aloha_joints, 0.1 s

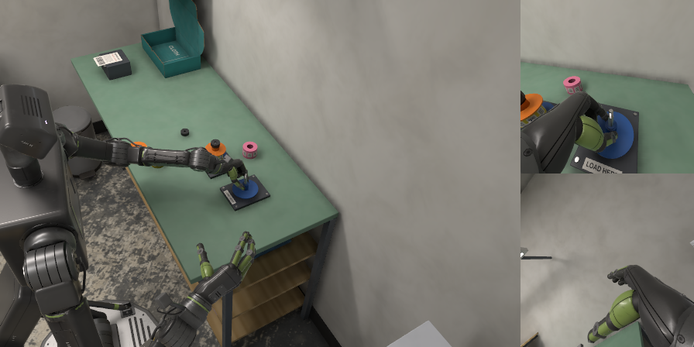R joints 3 34 34 125 -79 48 -143, 417 -286 408, 33 94 4, 86 -32 40, 96, tips 15 -12 123, 21 106 124, 4 106 125, -13 107 122, -28 104 102. L joints 38 25 -40 83 9 -63 94, 645 183 49, 39 -40 -83, -72 -69 0, 9, tips 16 -29 125, 16 -60 125, 7 -45 62, -11 -43 56, -22 -42 51. Torso joints 451. Base. Camera 228 -889 1301, 28 63 -72, 94 -35 6
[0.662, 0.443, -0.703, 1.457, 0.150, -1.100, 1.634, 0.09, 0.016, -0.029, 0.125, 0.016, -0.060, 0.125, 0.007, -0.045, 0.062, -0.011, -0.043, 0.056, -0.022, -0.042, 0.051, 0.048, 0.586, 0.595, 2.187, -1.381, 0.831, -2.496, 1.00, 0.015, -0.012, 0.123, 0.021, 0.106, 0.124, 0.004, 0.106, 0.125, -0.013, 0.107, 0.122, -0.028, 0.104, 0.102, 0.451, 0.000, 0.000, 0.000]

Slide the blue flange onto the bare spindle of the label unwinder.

[0.662, 0.439, -0.705, 1.450, 0.149, -1.097, 1.634, 0.00, 0.016, -0.030, 0.125, 0.016, -0.060, 0.126, 0.007, -0.045, 0.062, -0.011, -0.044, 0.055, -0.021, -0.042, 0.051, 0.049, 0.587, 0.593, 2.185, -1.382, 0.831, -2.496, 1.00, 0.015, -0.012, 0.123, 0.021, 0.106, 0.124, 0.004, 0.106, 0.125, -0.013, 0.107, 0.122, -0.028, 0.104, 0.102, 0.451, 0.000, 0.000, 0.000]
